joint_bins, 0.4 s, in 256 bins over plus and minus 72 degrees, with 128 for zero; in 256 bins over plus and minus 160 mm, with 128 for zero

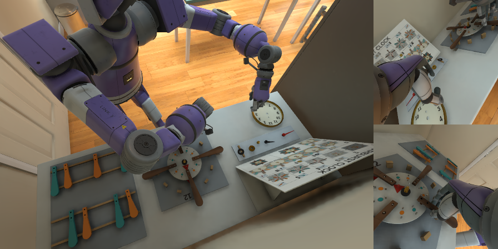R joints 100 5 -111 96 94 -102 -148, 325 -23 45, 0 0 -100, -46 -89 0, 12, tips 14 32 124, 24 59 125, 6 60 125, -10 43 55. L joints 48 63 -24 97 90 -67 -41, 476 317 119, 0 0 -100, -59 81 0, 21, tips 17 -21 107, 17 -72 108, 6 -43 74, -10 -40 66. Torso joints 459. Base. Camera 540 -245 785, -29 38 -88, 76 65 3

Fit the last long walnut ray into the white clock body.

126 128 127 126 126 129 127 1 128 128 128 128 128 128 128 128 128 128 128 128 128 128 128 128 128 128 128 58 128 128 128 128 128 128 128 128 128 128 128 128 128 128 128 128
